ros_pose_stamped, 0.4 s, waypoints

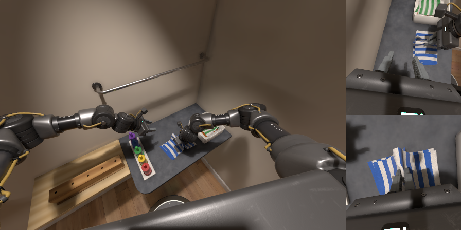R 506 -129 58, 37 17 -91, 42 -91 1, 8. L 551 28 206, 35 -55 -75, -92 -35 -18, 49. Base. Head -11 49. Camera 127 -15 773, 65 -13 -75, -20 -98 0
right_pose: {position: {x: 0.5060, y: -0.1293, z: 0.0579}, orientation: {x: -0.955, y: -0.212, z: -0.203, w: 0.042}}
right_gripper: {position: 0.0080}
left_pose: {position: {x: 0.5514, y: 0.0277, z: 0.2062}, orientation: {x: 0.752, y: -0.558, z: 0.328, w: 0.125}}
left_gripper: {position: 0.0493}
base: {forward: 0.0000, left: 0.0000, turn_left: 0.000}
head: {pan: -0.199, tilt: 0.851}

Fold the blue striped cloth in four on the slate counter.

right_pose: {position: {x: 0.5079, y: -0.1288, z: 0.0661}, orientation: {x: -0.955, y: -0.213, z: -0.202, w: 0.043}}
right_gripper: {position: 0.0048}
left_pose: {position: {x: 0.5518, y: 0.0277, z: 0.2062}, orientation: {x: 0.751, y: -0.560, z: 0.328, w: 0.123}}
base: {forward: 0.0001, left: 0.0000, turn_left: 0.001}
